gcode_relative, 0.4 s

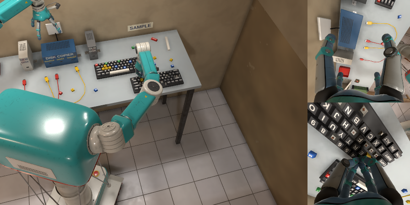R 608 -244 859, 1 0 -100, -51 86 0, 0, tips 0 -7 124, 8 0 124, 0 7 124, -7 0 124. L 552 256 1122, 1 0 -100, 0 -100 0, 126, tips 0 73 123, 73 0 123, 0 -73 123, -73 0 123. Base. Camera -431 -525 2194, 54 11 -83, 26 -97 5

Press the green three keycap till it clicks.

T1 G91 G1 X-2.1 Y3.8 Z19.7 A0.0 B0.0 C0.0 S10.4
T1 M100 (thumb) 0.0 -39.6 16.9
T1 M100 (index) 45.8 0.0 25.9
T1 M100 (middle) 0.0 46.7 27.0
T1 M100 (ring) -46.6 0.0 25.9
T2 G91 G1 X0.9 Y0.0 Z-0.5
